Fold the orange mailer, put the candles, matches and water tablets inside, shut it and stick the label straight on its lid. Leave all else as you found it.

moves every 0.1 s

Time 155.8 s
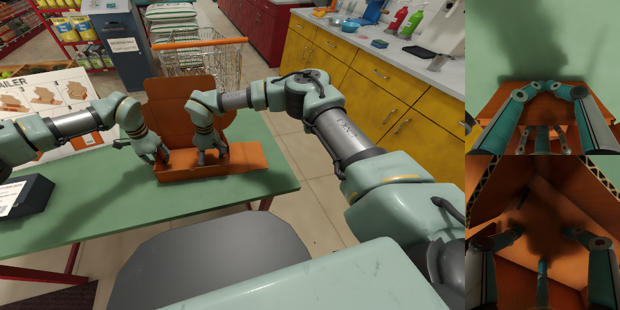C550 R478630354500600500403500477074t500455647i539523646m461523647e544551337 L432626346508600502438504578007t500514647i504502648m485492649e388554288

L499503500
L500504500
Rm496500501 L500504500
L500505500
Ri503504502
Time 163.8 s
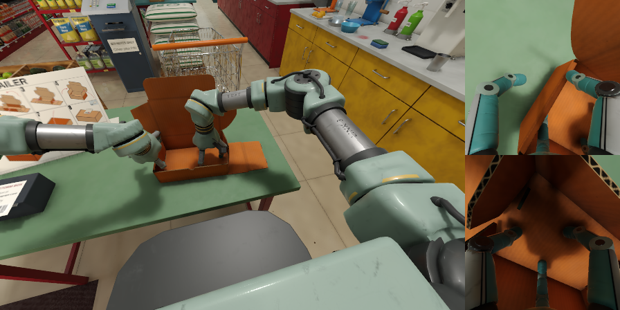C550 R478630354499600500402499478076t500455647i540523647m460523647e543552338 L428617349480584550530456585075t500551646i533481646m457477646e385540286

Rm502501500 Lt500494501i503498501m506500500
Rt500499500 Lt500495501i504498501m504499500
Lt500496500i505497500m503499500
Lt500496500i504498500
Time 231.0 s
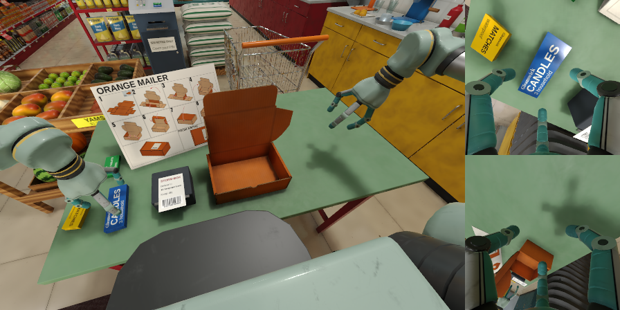C550 R591591365467594510522517404085t500450646i544525647m456525647e631537291 L410618303500600499521501598094t500556646i548473647m453473646e364534254

L502549506t500494500i490506500m510506500
L501537501t500496500i490506500m510506500
L500520499t500495500i490506500m510506500
L499508499t500493500i497501500m511506500
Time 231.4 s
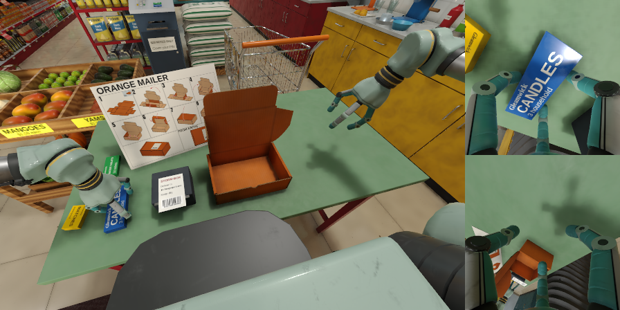C550 R591591364467594510522517404085t500450646i544525647m456525647e631537291 L410630304500600500521500598077t500550646i540477647m461479647e365542259

Lt500488500i501499500m500499500
Lt500488500
Lt500488500
Lt500499499i493505499m508503499
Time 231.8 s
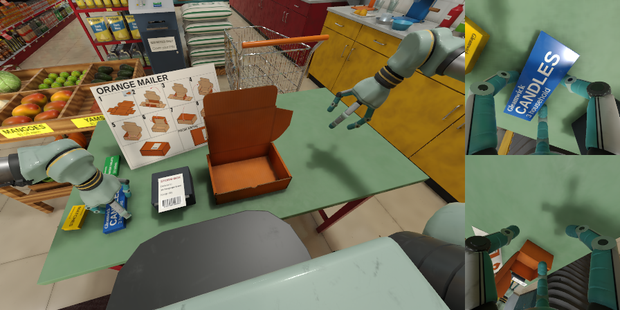C550 R591591364467594510522517404085t500450646i544525647m456525647e631537291 L410631305500600500521500598071t500538647i542475647m462479647e365542259

Lt500496498i483511497m516509496
Lt500490496i474516493m523513493
Lt500486496i474514493m521508494
Lt500484496i472516492m519503495
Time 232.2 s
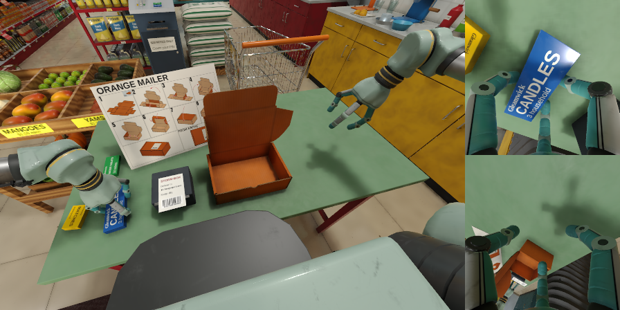C550 R591591364467594510522517404085t500450646i544525647m456525647e631537291 L410631305500600500521500598060t500536645i540476646m471490644e365542259

Li475516493m516497497
Lt500488497i476517493
Li476518493m517497496
Li476519493m517497496
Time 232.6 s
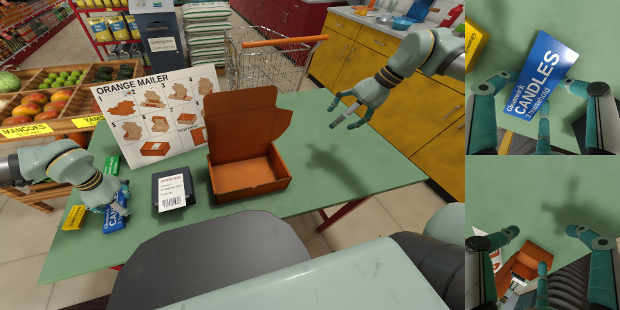C550 R591591364467594510522517404085t500450646i544525647m456525647e631537291 L410631305500600500520500598059t500535645i542476647m472488645e365542259

hold
L500495499m517496496
L503473498i472515493m516506494e502483500
L510450497500501500500
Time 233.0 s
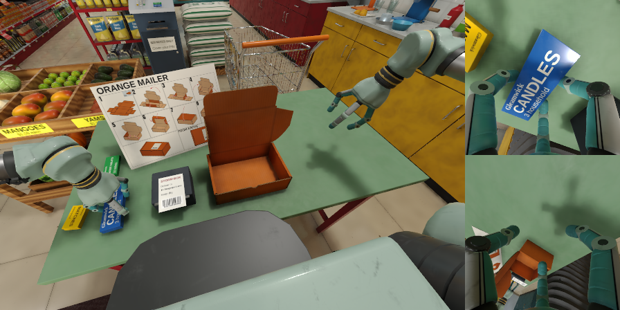C551 R591592364467594510522517404085t500450646i544525647m456525647e631537291 L411626304500600500520500598058t500534645i543476647m473489645e365541258

L527442494500507500500
L545450489500515500500
L558458486500522500500i473516493m516500495
L562462486500527500500
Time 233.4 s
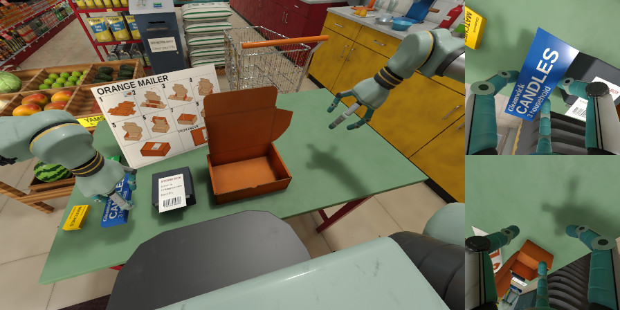C550 R591592364467594510522517404085t500450646i544525647m456525647e631537291 L427608301500600501539499592056t500532645i542476647m473492644e369530263

L563463485499529500500e535469537
L562464485499530500500m517499495e540468537
L562464486500530500500e545469536
L563465488500530499500e549471535
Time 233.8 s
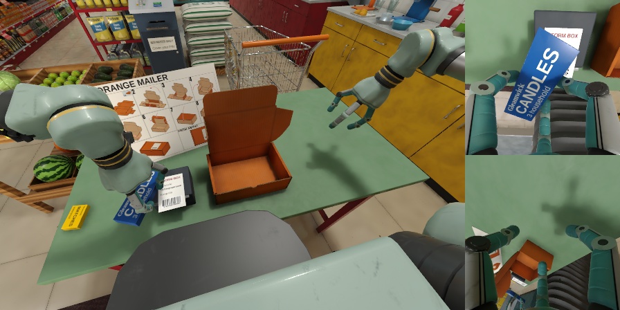C550 R591591364467594510522517404085t500450646i544525647m456525647e631537291 L450594296499600501571500570056t500532645i543476647m474491644e383517276

L565469495500529499500i473516493m517498495
L567474504499529499500
L566482517499529499500
L564490528500530499500
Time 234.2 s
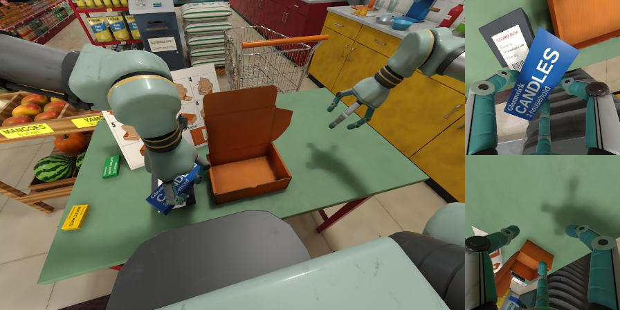C550 R591591364467594510522517404085t500450646i544525647m456525647e630537291 L475586299499600500592501539056t500532645i543476647m474491644e405509290

L560497537500530499500i473516493m518497495
L558501542500530499500
L557502544501529499500
L556504544501529499500
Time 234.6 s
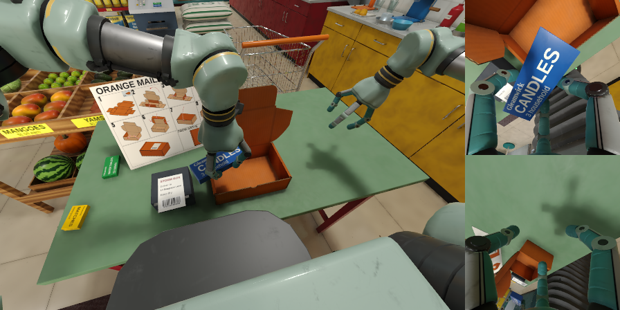C551 R591591364467594510522517404085t500450646i544525647m456525647e630537291 L497586315500600499600500501056t500532645i544477647m475490644e427510299

L553510542501528500500
L548520538501526500500
L532539527501517500500
L515554514501508499500m517496495
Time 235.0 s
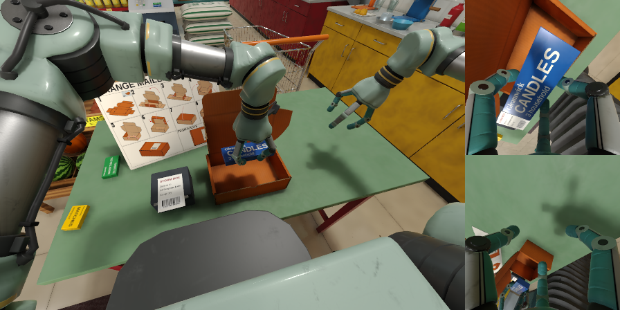C551 R591592364467594510522518404085t500450646i544525647m456525647e630537290 L513596327499600499596501473056t500532645i544477647m475490644e448518304

L502543504
L498521500
hold
hold
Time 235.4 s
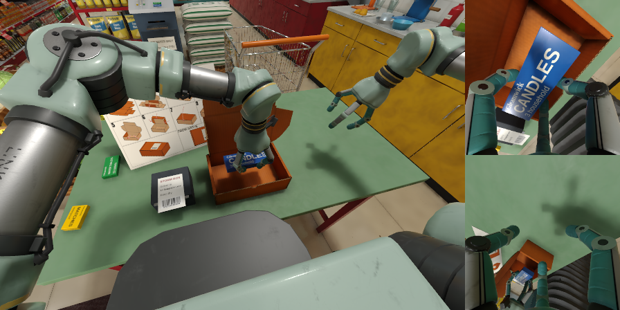C551 R591591364467594510522518404085t500450646i544525647m456525647e630537290 L514605328500600500596500472056t500531645i544477647m475489644e449525307

L500498498501500500500
hold
Lt500493498i471515492m517497495
hold
hold
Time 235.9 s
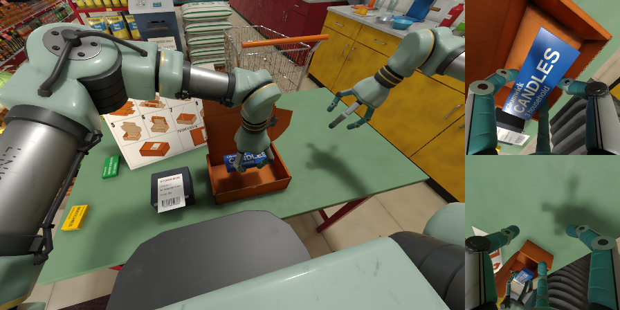C551 R591591364467594510522517404085t500450646i544525647m456525647e630537290 L514605328500600500596500472056t500531645i545477647m475489644e449525307

L498498499
L498498499
L498498499i470514492
hold
hold
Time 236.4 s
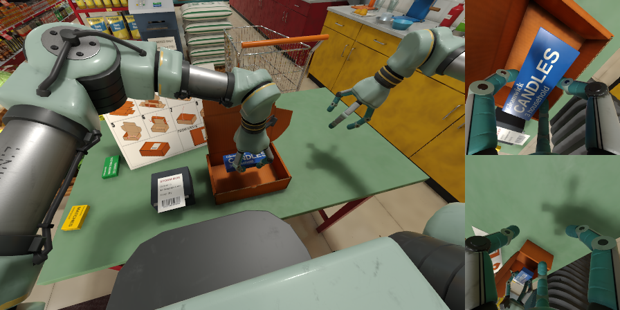C551 R591591364467594510522517404085t500450646i544525647m456525647e630537290 L513605328500600500596500472056t500531645i544476647m475489644e449525307

L499514498
L499529498
L499541498
L499541499
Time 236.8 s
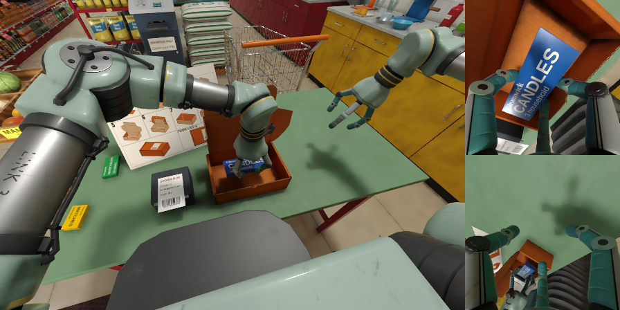C551 R591591364467594510522518404085t500450646i544525647m456525647e630537291 L513614328500600500596500472056t500531645i544476647m475489644e450531308

L499538499
L499534499
L499525498
L500517498t500495498m517496495
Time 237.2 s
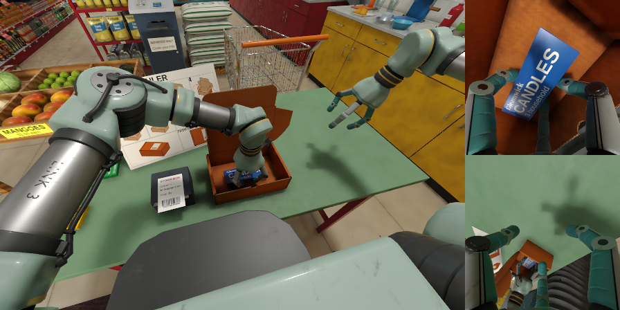C551 R591591364467594510522517404085t500450646i544525647m456525647e630537290 L513627328500600500596500472056t500531645i544476647m475489644e451540309

hold
L499502499
hold
hold
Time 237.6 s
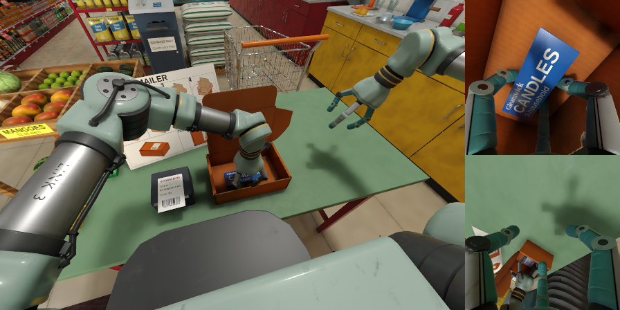C551 R591591364467594510522518404085t500450646i544525647m456525647e630537290 L513630328500600500596500472057t500531644i544476647m475489644e451542309

hold
Lt500498500i484507498m507501498
Lt500499500i500500501m501500500
Lt500501500i501499500m499499500
Lt500503500i502499500m498497500
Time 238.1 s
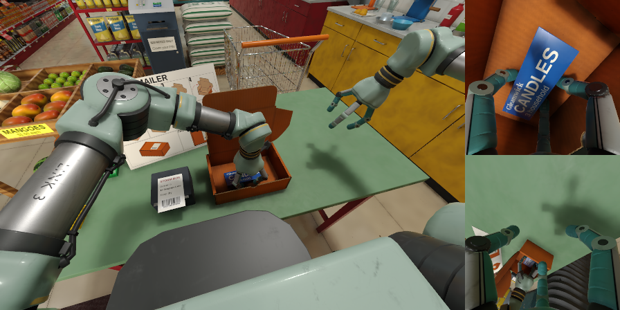C551 R591591364467594510522517404085t500450646i544525647m456525647e630537290 L513630328500600500596500472059t500532645i546474647m474489645e451542309

Lt500504500i502499500m497497500
Lt500512501i506497500m489492501
Lt500518501i511493499m480486501
Lt500516501i507495499m483488501
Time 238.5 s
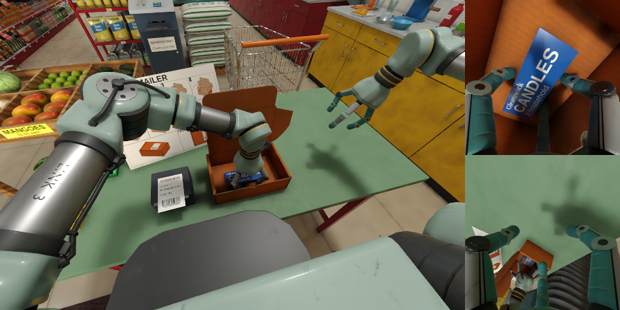C551 R591591364467594510522517404085t500450646i544525647m456525647e630537291 L513630328500600500596500472081t500545646i552471647m463481646e451542309

Li502498500m490492501
Li497501500
Li495502500
Li494503500
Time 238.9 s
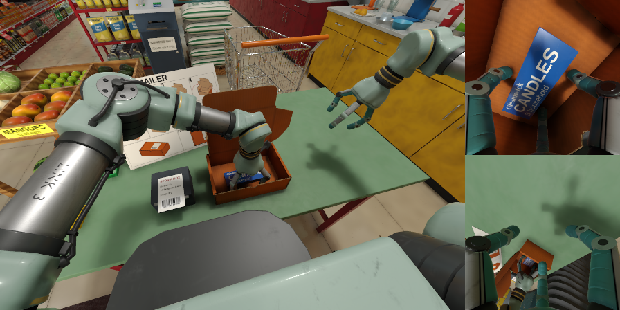C551 R591591364467594510522517404085t500450646i544525647m456525647e630537291 L513630328500600500596500472097t500554646i554469647m453473647e451542309

L500496499t500501501i494503500
L500490499i496502500
L500478499
L499464498
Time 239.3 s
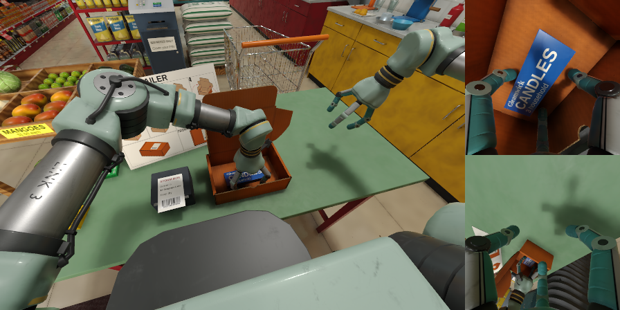C551 R591591364467594510522517404085t500450646i544525647m456525647e630537290 L513626328500600500596500472093t500555647i548472647m453473647e451539309

L498450494
L497439487
L488445474
L474462460500499500500
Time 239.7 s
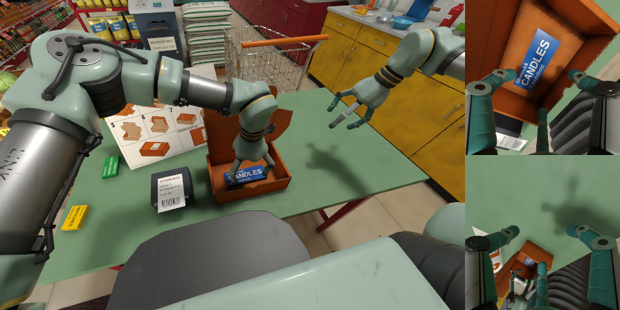C551 R591591364467594510522517404085t500450646i544525647m456525647e630537290 L512607324500600501596500472093t500555647i547472647m453473647e447525307

L459481451499493500500
L448492451499483500500
L441497460499475499500
L434499472500471499500
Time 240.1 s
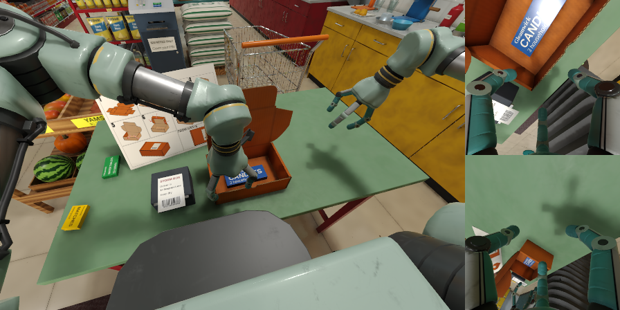C550 R591591364467594510522517404085t500450646i544525647m456525647e630537291 L495602308501600501599499489093t500555647i547472647m453473647e428519303

L430500484499470499500
L428500492499470499500
L427501496499470499500
L427501497499470500500
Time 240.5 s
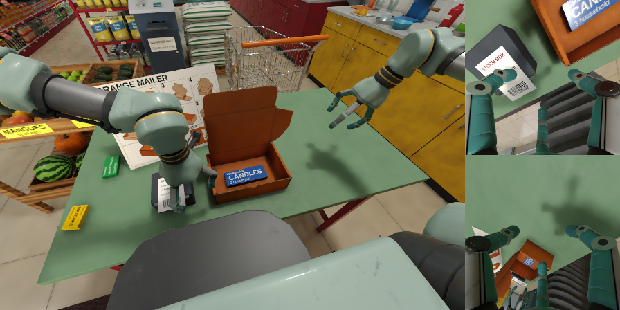C551 R591591364467594510522517404085t500450646i544525647m456525647e630537291 L469602304503600501596497528093t500555647i547472647m453473647e402520293

L427501498499470500500
L427501500499470500500
L428502504500470499500
L428503507500470499500
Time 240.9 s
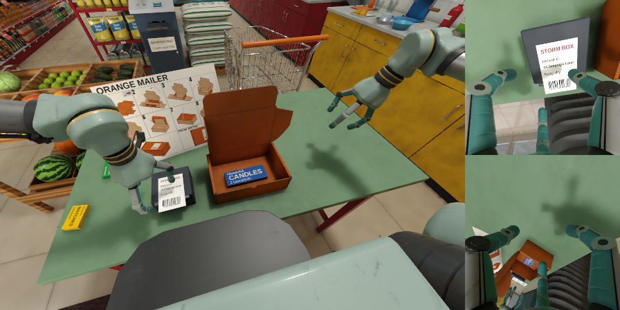C550 R591591364467594510522518404085t500450646i544525647m456525647e631537291 L442603304503600501578497562093t500555647i547472647m453473647e379523275

L429504512499470499500
L430506516499471500500
L430507519499471500500
L431507521499471500500e485510476
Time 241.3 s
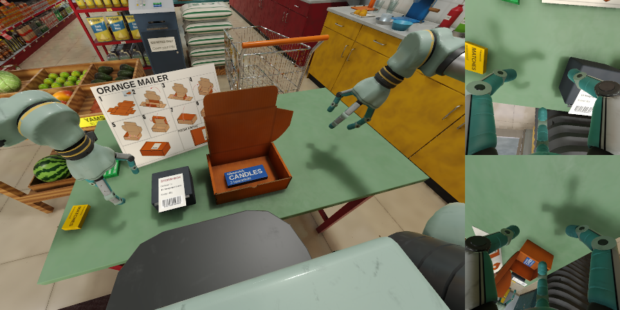C550 R591591364467594510522518404085t500450646i544525647m456525647e631537291 L416605310505600501549497587093t500555647i547472647m453473647e368529259

L432508523499474499500e491508485
L434508526500480500500
L441511533500488500500
L453515545500494501500
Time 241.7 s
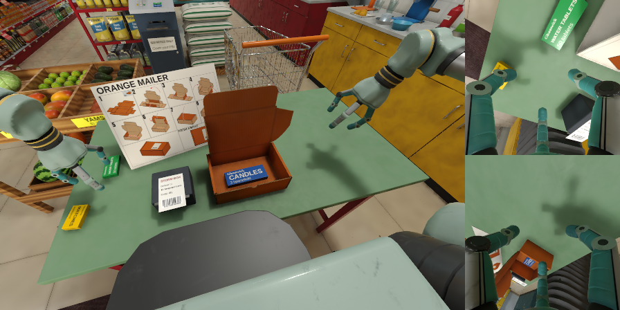C550 R591591364467594510522518404085t500450646i544525647m456525647e631537291 L392609320506600501524498597093t500555647i547472647m453473647e365532255

L469519556
L482521564501500501500
L493518554
L499510531
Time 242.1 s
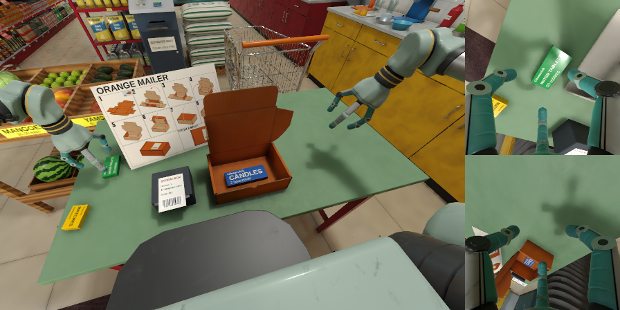C550 R591591364468594510522517404085t500450646i544525647m456525647e631537291 L383616339505600501522498598093t500555647i547472647m453473647e374538273

hold
hold
hold
hold
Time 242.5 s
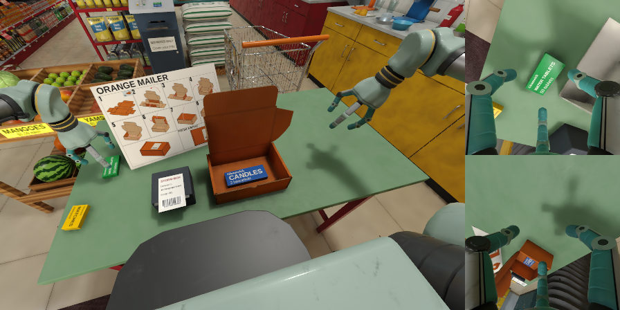C550 R592591364467594510522518404085t500450646i544525647m456525647e631537290 L383617344505600501522498598093t500555647i547472647m453473647e376539275

hold
hold
L501500500
hold
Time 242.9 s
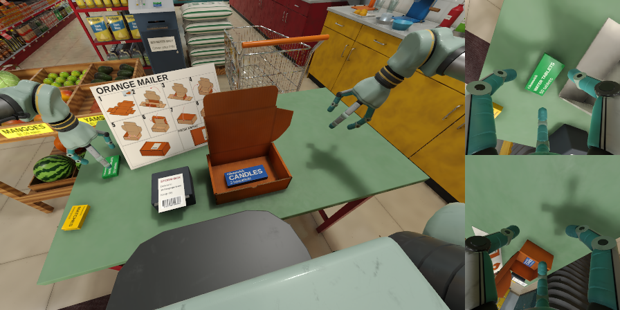C551 R591591364467594509522517404085t500450646i544525647m456525647e631537290 L383618344505600501522497598093t500555647i547472647m453473647e376539275

hold
L500499499
hold
hold
L507509500500500501500
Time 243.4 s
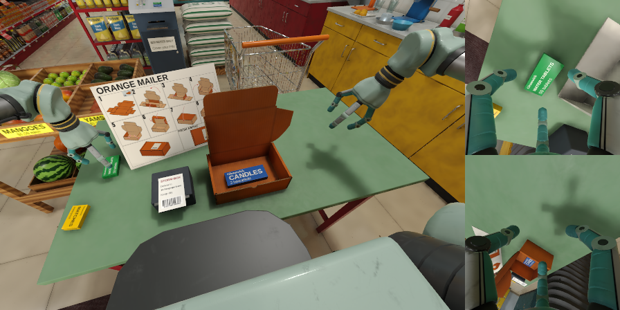C551 R591591364467594510522517404085t500450646i544525647m456525647e631537290 L383618345505600502522497598093t500555647i547472647m453473647e376539275

L513520501500500502500
L513526501
L507523500
L502519499500499500500
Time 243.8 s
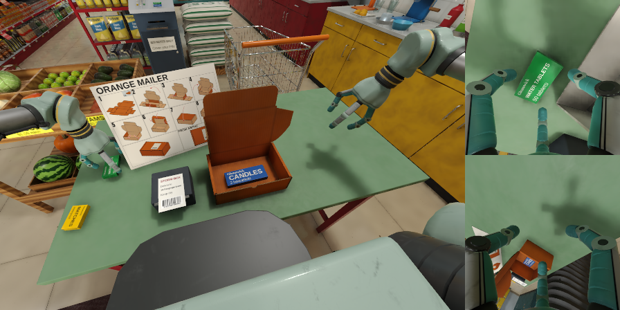C551 R591591364467594510522517404085t500450646i544525647m456525647e631537290 L387627345503600501522498598093t500555647i547472647m453473647e378543278

L500515498
L500509499500500500500
hold
hold
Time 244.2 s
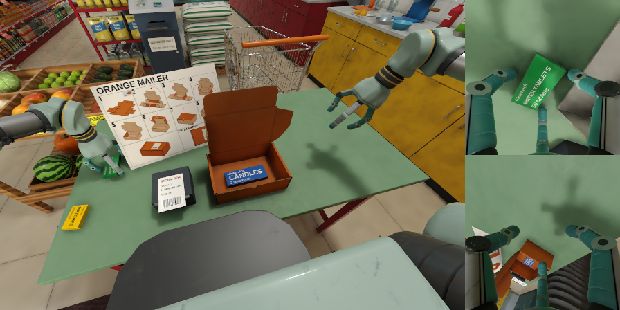C551 R591591364467594510522517404085t500450646i544525647m456525647e631537291 L387630345503600501522499598093t500555647i547472647m453473647e378546279

hold
Li500501500
hold
L499499498
L499499497
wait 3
Lt500497500i496502500m504502500
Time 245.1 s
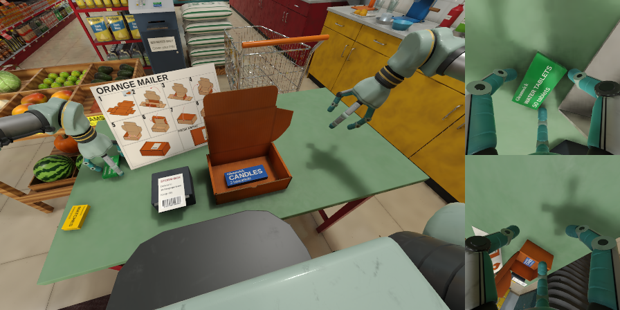C551 R591591364467594510522517404085t500450646i544525647m456525647e631537291 L387630345503600501522499598092t500555647i547473647m453473647e378546278

Lt500489500i489506500m510506500
Lm510506500
Lt500489499i489506500m510506500
Lt500488499i489506500m511506500
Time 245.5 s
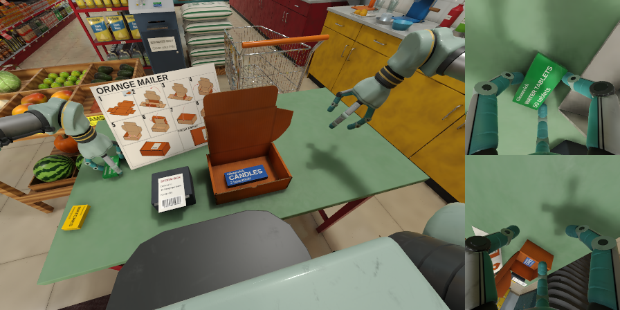C551 R591591364467594510522517404085t500450646i544525647m456525647e631537291 L387630345503600501522499598068t500542647i537479647m464480647e378546278

Lt500488500i500499500m511506500
Lt500498500i495503499m504501499
Lt500495498i484510496m510503497
Lt500490496i474516491m516506494
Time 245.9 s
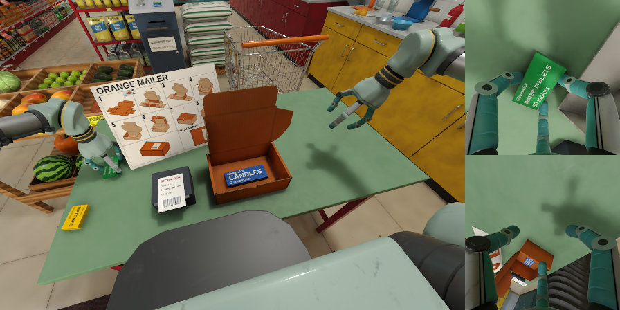C551 R591591364467594510522517404085t500450646i544525647m456525647e631537291 L387630345503600501522499598059t500536646i537479647m469485646e378546278

Lt500488496i473515491m518506494
Lm517503495
Li478515493m514498497
Lm513495497
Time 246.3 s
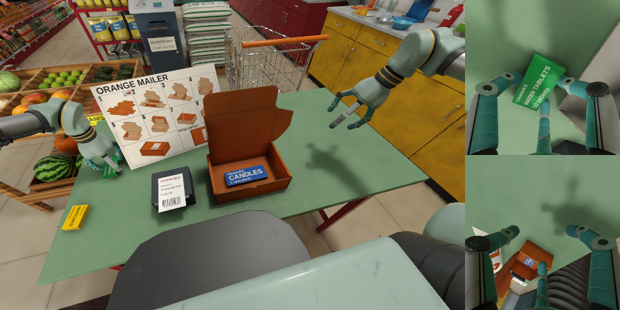C551 R591591364467594510522517404085t500450646i544525647m456525647e631537291 L387630345503600501522498598054t500534645i536478647m473489645e378546278

Li479517493m514494497
hold
hold
Lt500491497i476514492m512505495
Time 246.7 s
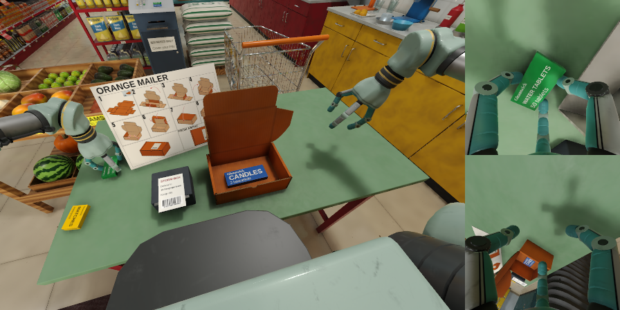C551 R591591364467594510522517404085t500450646i544525647m456525647e631537291 L387630345503600501522499598054t500533645i538479647m475487645e378546278

hold
hold
Lm512500496
Lm513498497
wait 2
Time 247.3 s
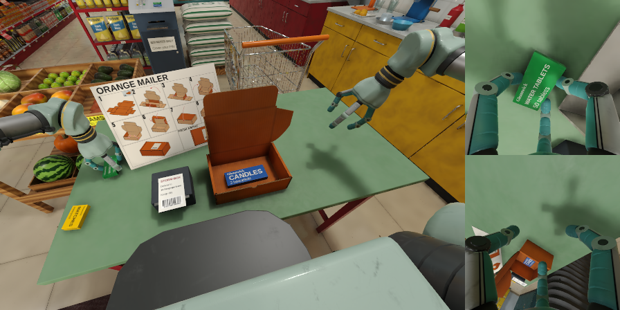C551 R591591364467594510522517404085t500450646i544525647m456525647e631537291 L387630345503600501522499598051t500532644i537479647m474492643e378546278

L498475492m513497497
L496453481
L497445462
L503458444m514496496
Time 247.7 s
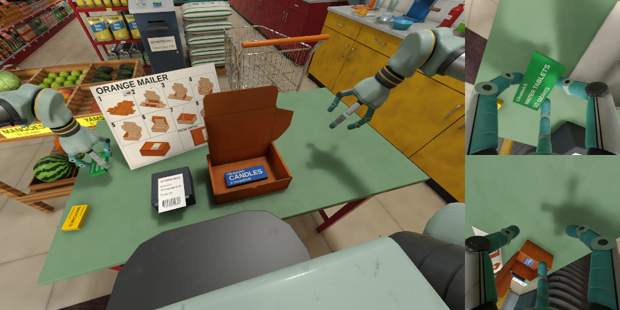C551 R591591364467594509522517404085t500450646i544525647m456525647e631537290 L387616336503600501522498598051t500532644i537478647m474492644e373538271

L516470438500504500500
L531476442499509500500
L549482454499518500500e495483483
L561486464499525500500
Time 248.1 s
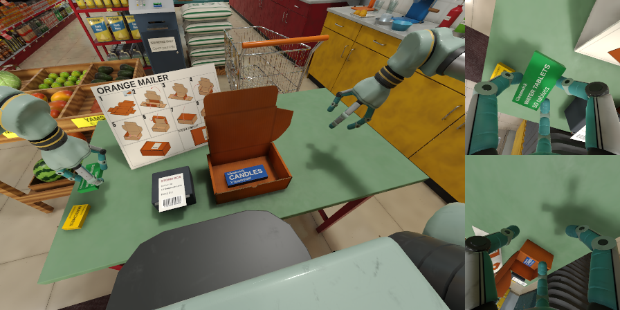C550 R591591365467594510522518404085t500450646i544525647m456525647e631537291 L399607317503600502536498593051t500531644i537479647m475491643e366531256

L568488471499529500500
L570488474499530500500m514495496
L571489476499530500500
L571490478499530500500
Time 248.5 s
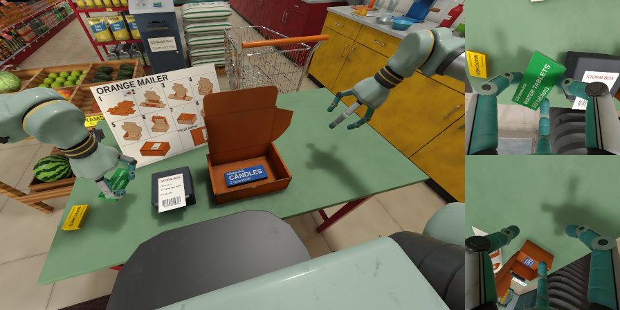C550 R591591364467594509522517404085t500450646i544525647m456525647e631537291 L422604309502600500564499576051t500531644i538479647m475490643e371525263

L572492483499530500500
L573493487500530499500
L574494493500530499500e551489551
L573495496500530499500e557490549
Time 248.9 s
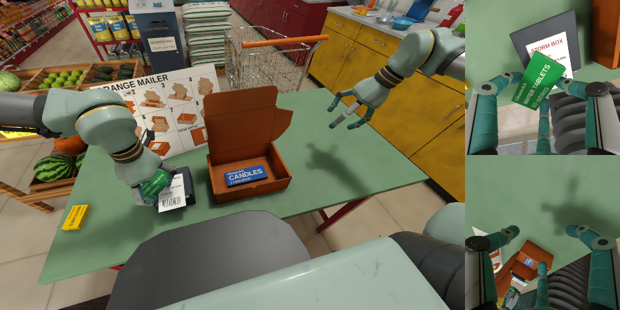C550 R591591364467594510522517404085t500450646i544525647m456525647e631537291 L449601304501600499589499546051t500531644i538478647m475490643e385521280

L573496499499530499500
L573497499499530499500
L574496501500530499500
L573496503500530499500m514495497
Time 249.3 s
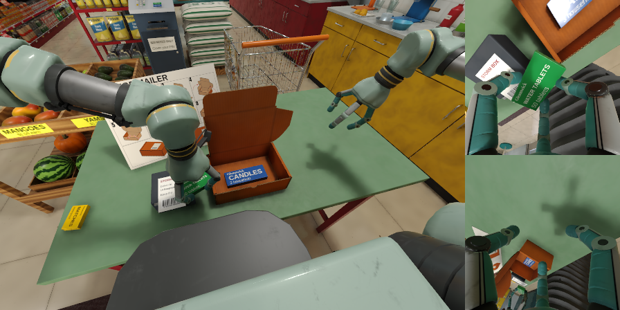C551 R591591364467594510522517404085t500450646i544525647m456525647e631537291 L479600304500600498600500504051t500531644i538479647m475490643e410518296

L571495511500530499500
L567496522500528499500
L559496536500519499500
L550498547500509499500
